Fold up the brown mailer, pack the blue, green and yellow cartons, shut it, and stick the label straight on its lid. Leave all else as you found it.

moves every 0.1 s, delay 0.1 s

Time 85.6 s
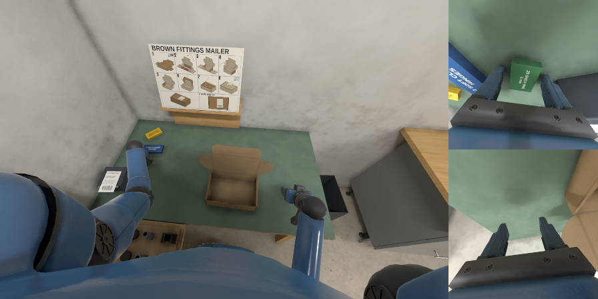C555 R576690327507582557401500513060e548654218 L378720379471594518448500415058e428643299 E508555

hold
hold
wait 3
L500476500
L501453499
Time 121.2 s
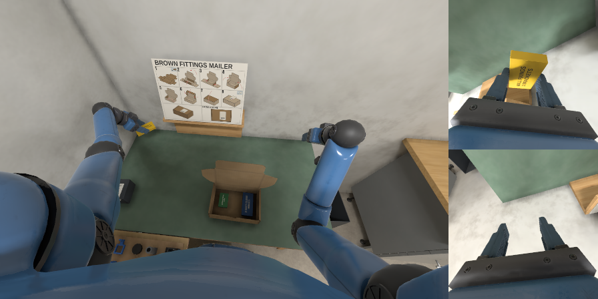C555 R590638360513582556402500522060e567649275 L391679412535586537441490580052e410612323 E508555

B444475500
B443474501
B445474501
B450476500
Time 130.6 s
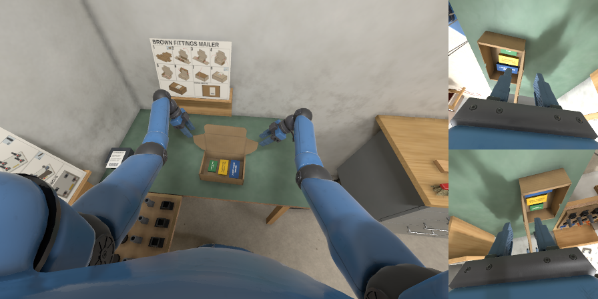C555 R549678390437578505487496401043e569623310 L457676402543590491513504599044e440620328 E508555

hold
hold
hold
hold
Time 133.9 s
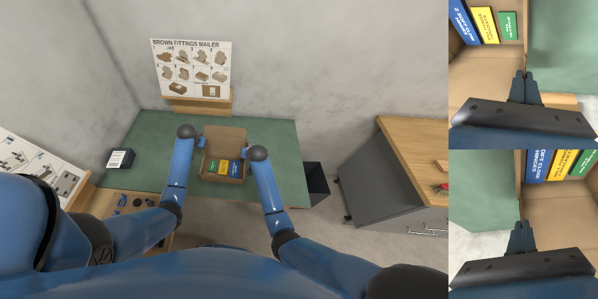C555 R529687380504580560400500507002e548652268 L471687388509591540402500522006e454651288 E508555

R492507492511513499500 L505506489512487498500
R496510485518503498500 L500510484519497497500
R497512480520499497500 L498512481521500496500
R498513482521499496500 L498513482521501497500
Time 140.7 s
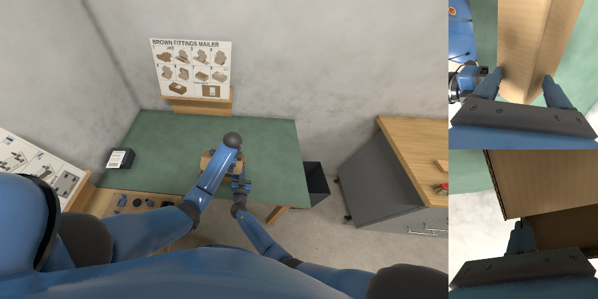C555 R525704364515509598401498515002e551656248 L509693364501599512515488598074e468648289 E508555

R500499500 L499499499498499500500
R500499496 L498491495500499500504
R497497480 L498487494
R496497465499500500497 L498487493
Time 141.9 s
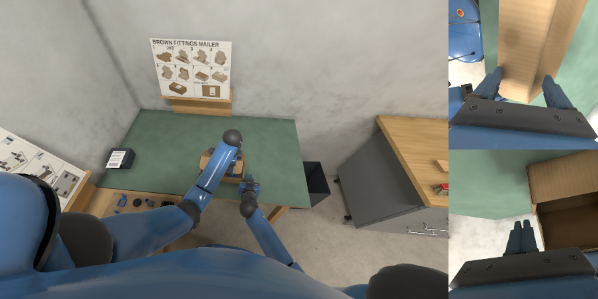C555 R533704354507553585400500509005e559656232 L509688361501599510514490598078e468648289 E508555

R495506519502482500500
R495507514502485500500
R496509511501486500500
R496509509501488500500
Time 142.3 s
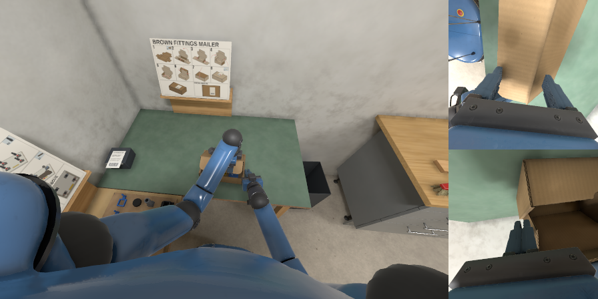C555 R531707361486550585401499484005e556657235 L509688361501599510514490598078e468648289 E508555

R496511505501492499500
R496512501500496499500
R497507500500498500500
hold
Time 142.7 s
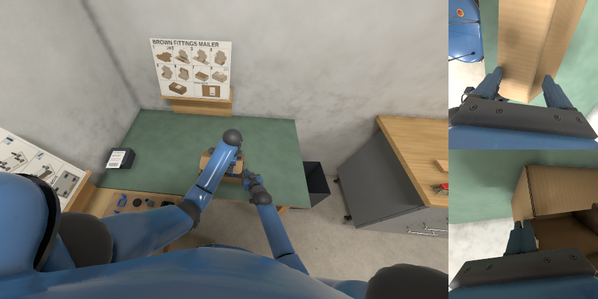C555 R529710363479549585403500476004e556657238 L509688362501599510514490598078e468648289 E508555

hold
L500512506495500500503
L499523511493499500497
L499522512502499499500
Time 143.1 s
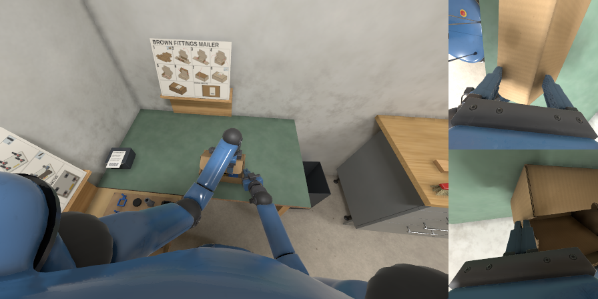C555 R529710363479549585403500476004e556657239 L509693364501600505514495599081e469646293 E508555

L500517509513500498487
L500513507516500498500
L500511507515500498483
L500510507511500499500
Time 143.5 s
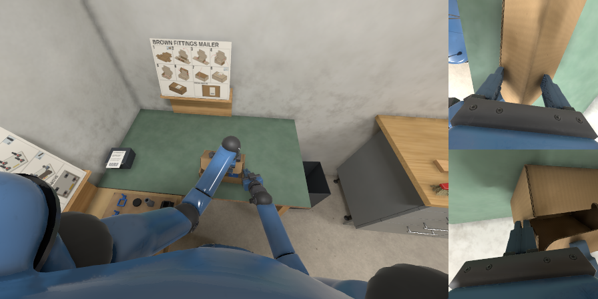C555 R529710363479549585403500476004e556657239 L509698367504597524513476596065e466650285 E508555

L500509506508500499500
L500505505505500499500
hold
L500501502
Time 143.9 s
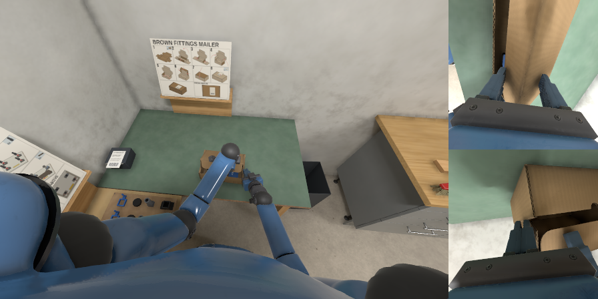C555 R529710363479549585403500476004e556657238 L509701368504595531513469594065e465651282 E508555

L500501502500500500496
hold
L500502501502500500500
L500507499505500499500
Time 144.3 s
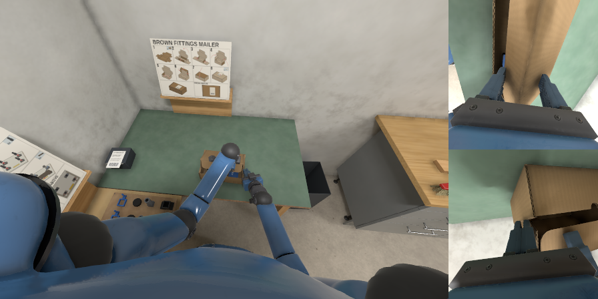C555 R529710363479549585403500476004e556657238 L509701368504595532513468594065e465651282 E508555

L499512497507500499500
L499514496505500499500
L499513497
L499512497498500500500
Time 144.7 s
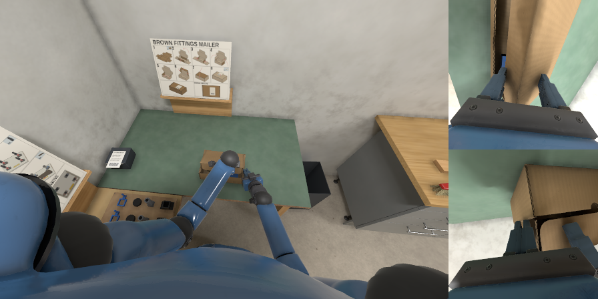C555 R529710363479549585403500476004e556657239 L509705367506592540512460591062e462653277 E508555

R501503497 L499512497495500501514
R511494490 L499512492492500501500
R523485482 L498511487488500502500
R533480477 L498511487483500503500
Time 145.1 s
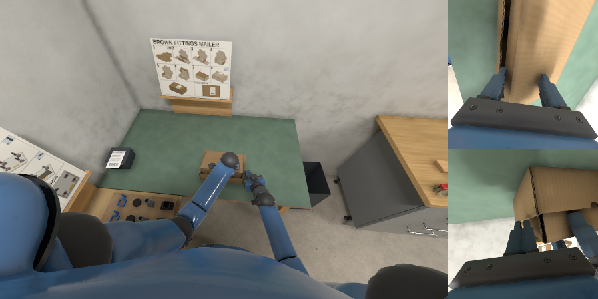C555 R535706358479550584403500476005e557656232 L509709363504595530513470594063e463653278 E508555

R536483475 L499509491482500502500
R523490483 L500510496484500502500
R507497495 L499513498487500502500
L499509499493500501500
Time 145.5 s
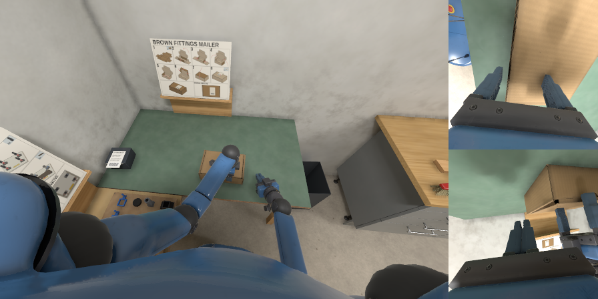C555 R544701352479550584403500476005e555655224 L508713361501600507513492599077e467649288 E508555

L499504500
L499504499499500500500
hold
hold
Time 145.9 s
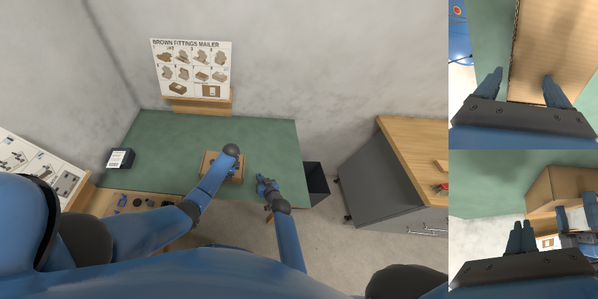C555 R544702352479550584403500476005e555655224 L508714361501600506513493599077e468648289 E508555

hold
R500501502
R500501502
hold
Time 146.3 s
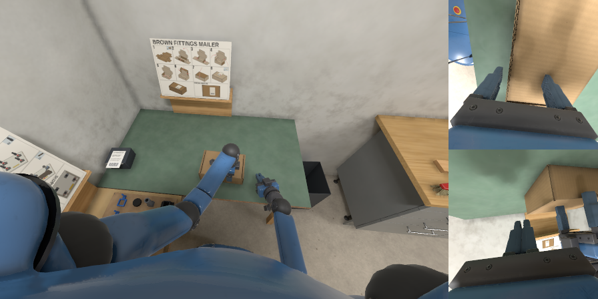C555 R544702352479550584403500476005e555655225 L508714361501600506513493599076e468648289 E508555

hold
R499483499 L492483502
R498466497 L483464504
R497460496 L469464509502499501500
R497463496 L455478512504498502500
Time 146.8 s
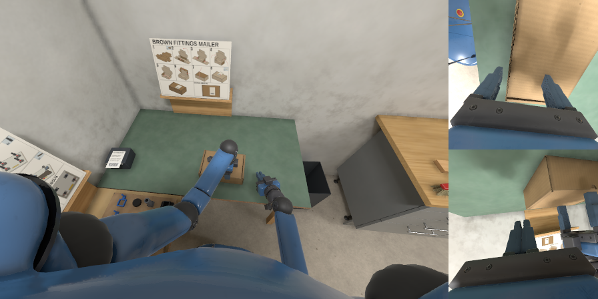C555 R544692350479550584403500476005e555655221 L503704362501600506513494599076e464649287 E508555

R498477497 L448488514506497503500
L446493515507496504500
L447495516508496504500
L447495517508496504500
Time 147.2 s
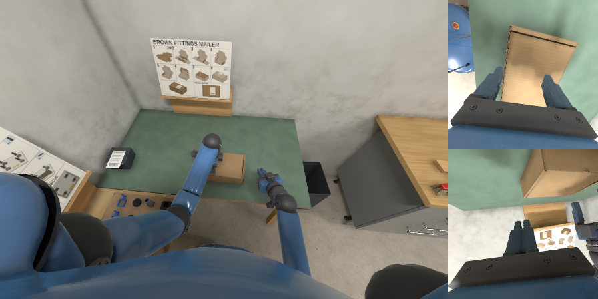C555 R543684350479550584403500476005e556655221 L481699369496599515509485599076e457652284 E508555

L447495516508496504500
L446495515508496505500
L446494515508496505500
L446494515509496504500
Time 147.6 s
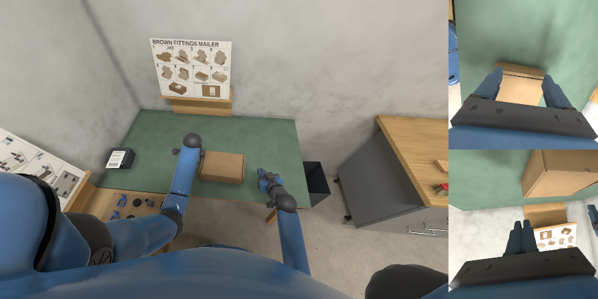C555 R543684350479550584403500476005e555654220 L457697375489596526504474597076e452653282 E508555

L447494513509496504500
L447494510508496504500
L447493502508496504500
L448492492508496504500
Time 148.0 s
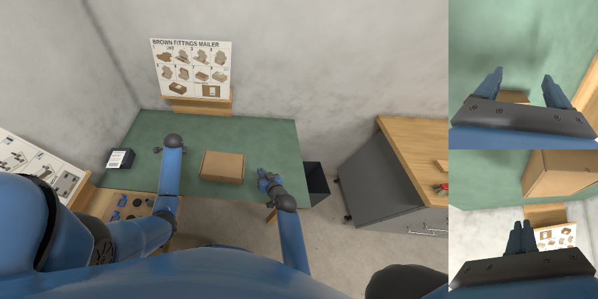C555 R543685350479550584403500476005e555654220 L433695380482591537500463593076e447654279 E508555

L451491481508496504500
L453490473508496505500
L455490470508496505500
L456490470508496504500
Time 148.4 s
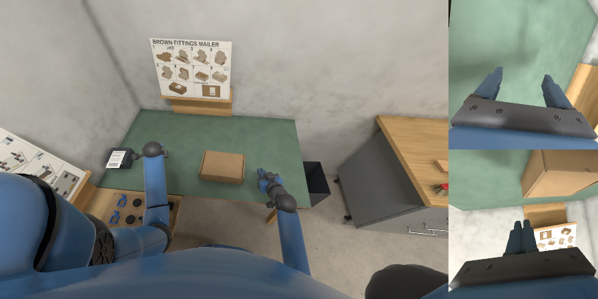C555 R543685350479550584403500476005e555655220 L411691371474585546498452588076e446656266 E508555

L456491470508496504500
L459492472507496504500
L476495483
L492498494502499501500
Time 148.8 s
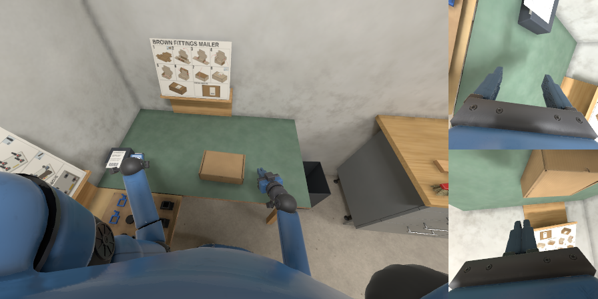C555 R543684350479550584403500476005e555655221 L393687359468578554496442582076e448657257 E508555

L499500500
hold
hold
R500504500e500505500 L500504500e500505500
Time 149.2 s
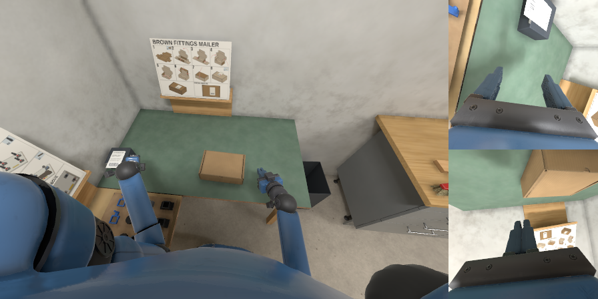C555 R543685350479550584403500476005e555654220 L392687358467577554496441581076e448657257 E508555

R500512500e500512500 L500512500e500512500
R500519500e500518500 L500520500e500518500
R500524500e500520500 L500524500e500520499
R500525500e500520500 L500524500e500520499
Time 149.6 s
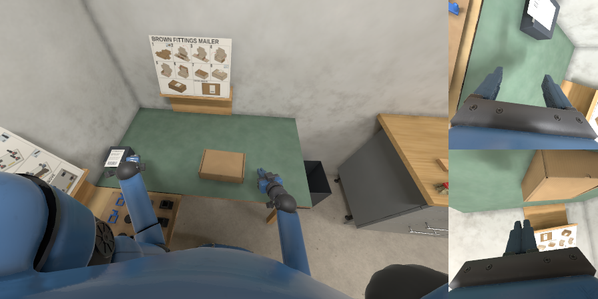C555 R543685350479550584403500476005e555656221 L392688359467577554496441581076e448658257 E508555

R500521500e500520500 L501521500e500520500
R500519500e500520500 L501520499e500520500
R501519499e500520500 L500519499e500520500
R501516499e500520500 L499516500e499520501
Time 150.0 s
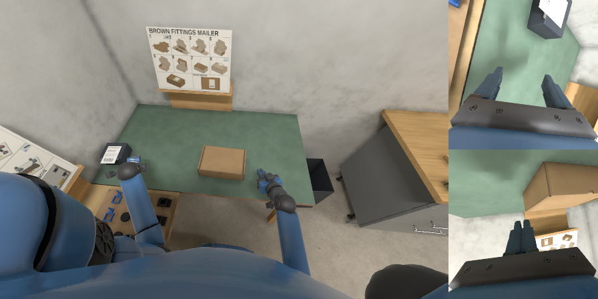C555 R543686350479550584403500476005e555656220 L392689358467577554496441581076e448658256 E508555

R500509500e500517500 L500509500e499517502
hold
hold
hold
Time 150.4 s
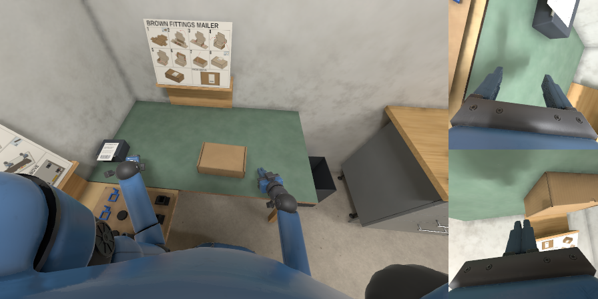C555 R543684350479550584403500476005e555654220 L392686358467577554496441581076e448657257 E508555

hold
hold
L478493499508496504492
L456485497516492508484
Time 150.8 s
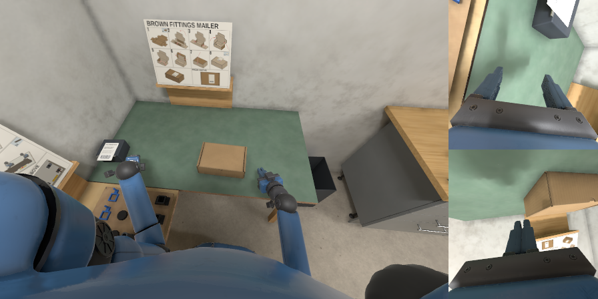C555 R543684350479550584403500476005e555655221 L391686358466576555496440580076e448657256 E508555

L448482496518491509500
L448483496519491509476
L449492499519491509500
L452503502519490510478
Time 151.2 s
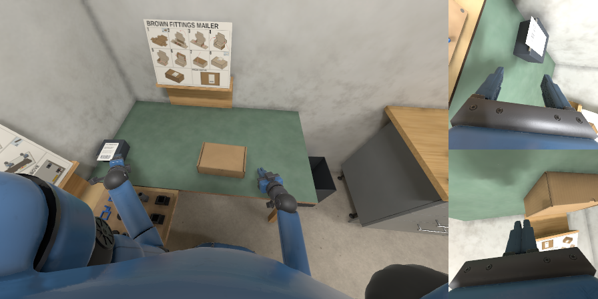C555 R543684350479550584403500476005e555655221 L369679357449553568495420559058e448657256 E508555

L464514505519490510500
L478520506518491509500
L490514504512495505500
hold
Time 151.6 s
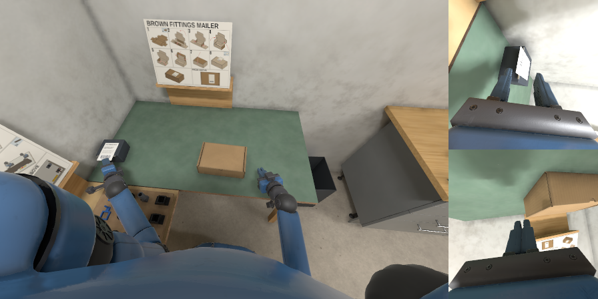C555 R543684350479550584403500476005e555655220 L355686359435528571500407536043e446657259 E508555

L500500499501499501500
L501500499
hold
hold
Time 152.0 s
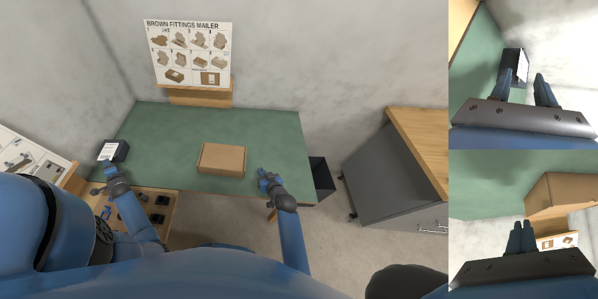C555 R543684350479550584403500476005e555655221 L355686359434525571501406534043e446657259 E508555

L490504511
L481507521
L477507525
L479508523499500499497
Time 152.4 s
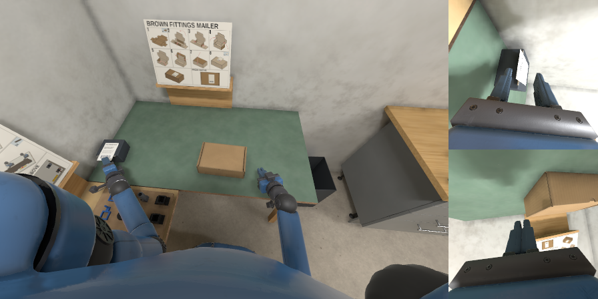C555 R543684350479550584403500476005e555655221 L350688365434525571501406534043e439655267 E508555

L482507520
L487505515
L493502507
hold
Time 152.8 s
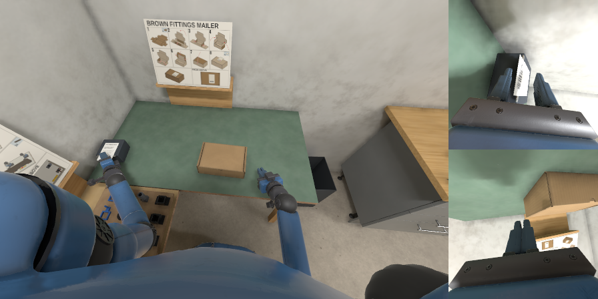C555 R543684350479550584403500476005e555654220 L342691373434526570500406535041e432653274 E508555

L500499500
L501499500500500500460
hold
hold
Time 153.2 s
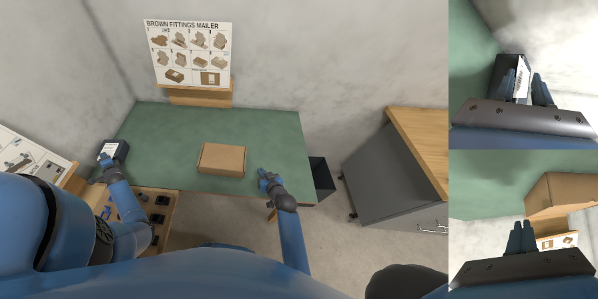C555 R543684350479550584403500476005e555655221 L342691373434526570500406535020e432653274 E508555

hold
hold
hold
L500500502
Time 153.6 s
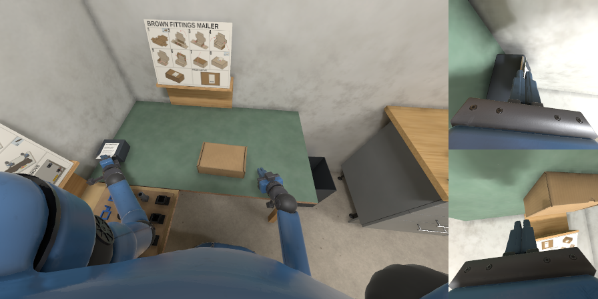C555 R543684350479550584403500476005e555655221 L342691373434526570500406535004e432653274 E508555

L499495500
L499489498
L500486493
L501485487
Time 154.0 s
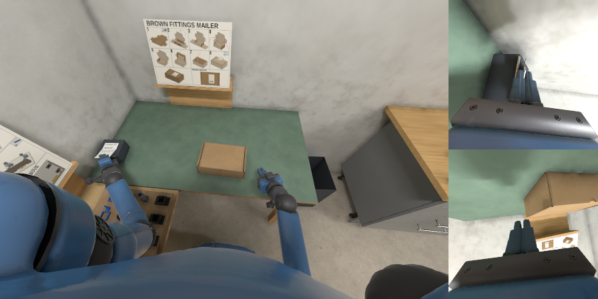C555 R543684350479550584403500476005e555654220 L342687371434526570500406535000e433654272 E508555

L507484478
L513484472
L517485474
L519485480
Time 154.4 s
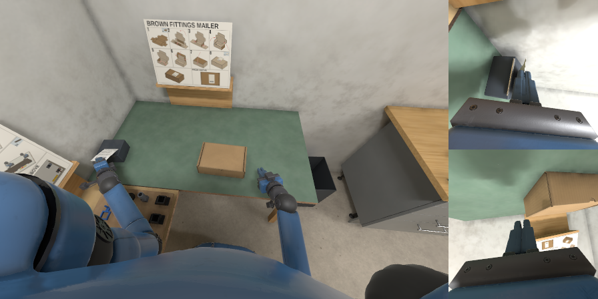C555 R543684350479550584403500476005e555655221 L347680361434526570500406535000e442656263 E508555

L520485483
L519487484
L511492490
L503497497
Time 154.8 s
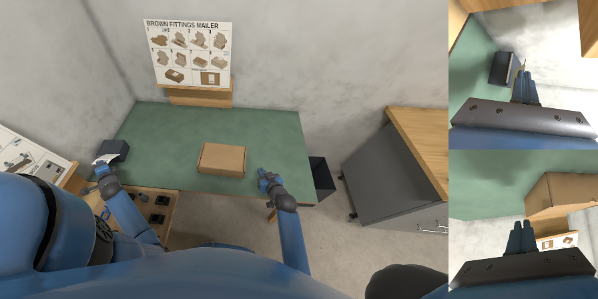C555 R543684350479550584403500476005e555655221 L354675354434526570500406535000e449657255 E508555

hold
hold
hold
R489497512494490494500 L517488501
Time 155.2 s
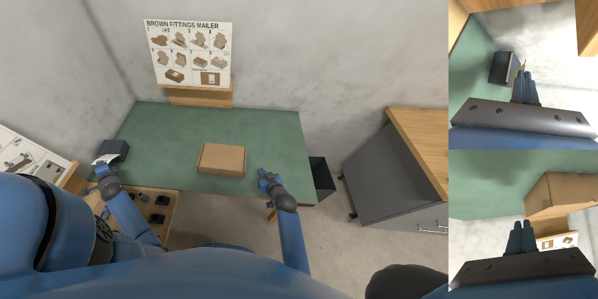C555 R543684350479550584403500476005e555654220 L355675354434526570500406535000e449657255 E508555

R478493524489480488500 L535479502
R475492529487476486500 L546486504
R475493528487475485500 L551496506
R475492528487475485500 L553501505
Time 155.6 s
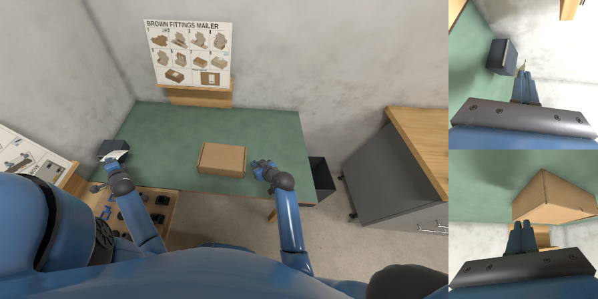C555 R533682361466569564418511444005e555657245 L373669356434526570500406535000e454656247 E508555

R475491527487476486500 L553501504501501500500
R476490526487476486500 L552501504501502500500
R477490526486476486500 L553502505500502500500
R478491526486477486500 L553502505500502500500
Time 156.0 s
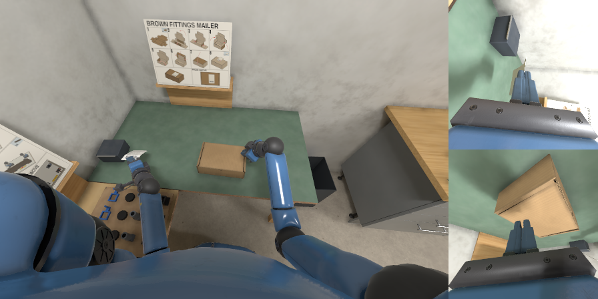C555 R522678374464587535447512416005e551649277 L397669358435526571501406535000e453655238 E508555

R479491525487477485500 L554502505500502500500
R483491522488476485500 L554503505500502500500
R487492518488478487500 L553503505500503500500
R492494509492487492500 L553503505
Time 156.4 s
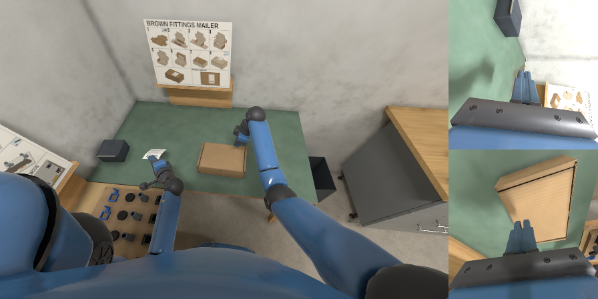C555 R514674383477597506482501402005e543631303 L421670359437525573502406534000e446655237 E508555

L554503505499502499500
R501500499 L555502505499502499500
R501500499501500500500 L555502504499502500500
R501500500 L554503505499502500500
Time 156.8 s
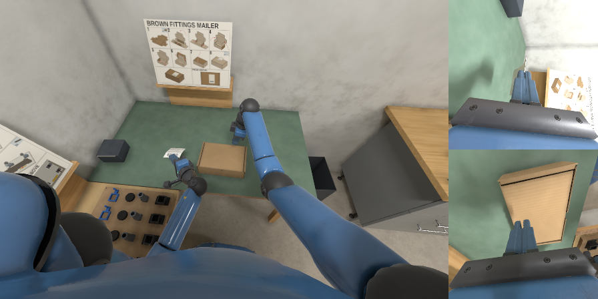C555 R514673384480598503486500401005e542628305 L444671361438525575503406534000e444656247 E508555

L554503506500502500500
L554503506499502500500
L554503505499502500500
L555502505499502499500
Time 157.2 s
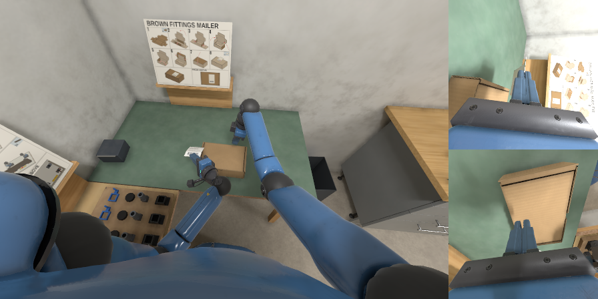C555 R514674384480598503486500401005e542628305 L468671363440525576504406534000e451657258 E508555

L555502505499502500500
L554502505499502500500
L552502504499502500500
L547502504499502499500
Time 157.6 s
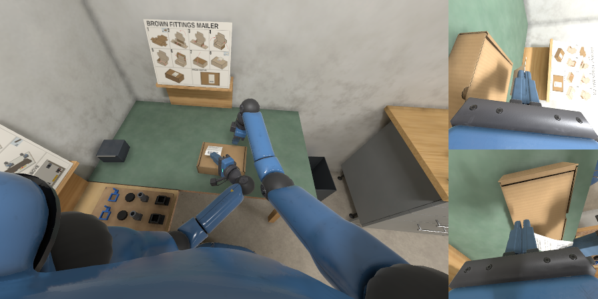C555 R514674384480598503486500401005e542628305 L492672365442525577505406534000e464654269 E508555

L538501503500502499500
L521500501
L506500500499501500500
hold
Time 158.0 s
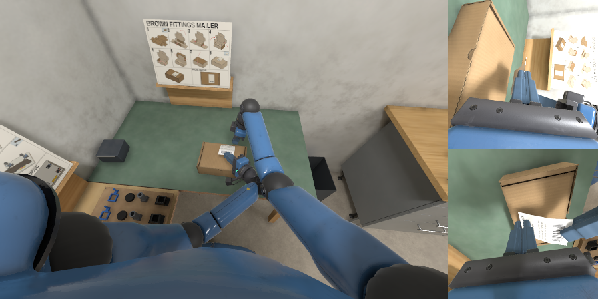C555 R514674384480598503486500401005e541628305 L502672366444526578505406534000e471652272 E508555

R499500500 L499500500
hold
hold
R501499499
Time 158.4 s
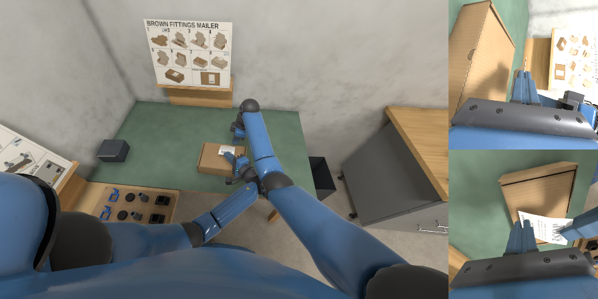C555 R514674384480598503486500401005e542628305 L502673366444526578505406535000e471652272 E508555

hold
hold
hold
R494504500 L500513498
R489509501 L500527497501501500500
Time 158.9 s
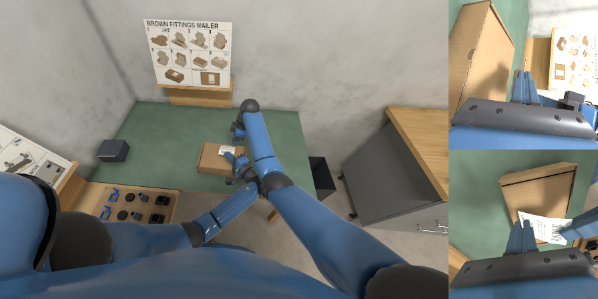C555 R514674384480598503486500401005e541628305 L502673366444526578505406534000e471652272 E508555

R488511502 L500532496
R488510502500501501500 L500530496
R487510501 L501522495
R488513501 L500513494
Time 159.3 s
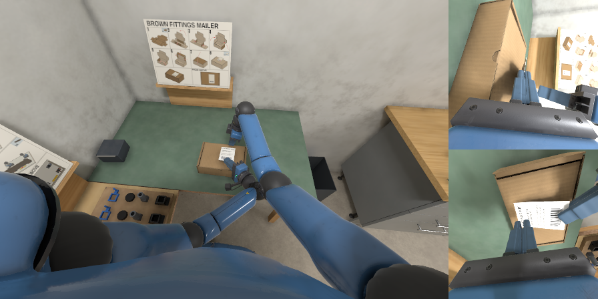C555 R508679385479598503485500401005e539627305 L502687364444525579505406533000e472652272 E508555

R493523501 L499505495
R498531500 L499502497500500500500
R500528499 L500500499
R500519500 L500499500500500500510
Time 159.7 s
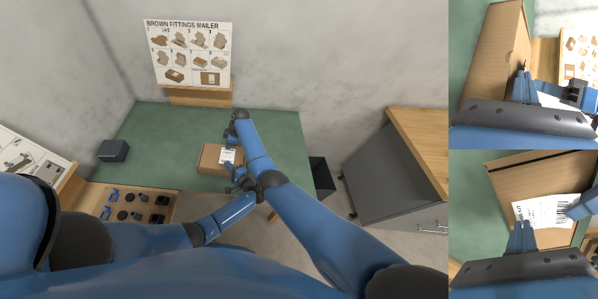C555 R506690385479598503485500401005e538626306 L502689363445525579505406533000e472652272 E508555

R500509500 L500499500500500500508
hold
hold
hold
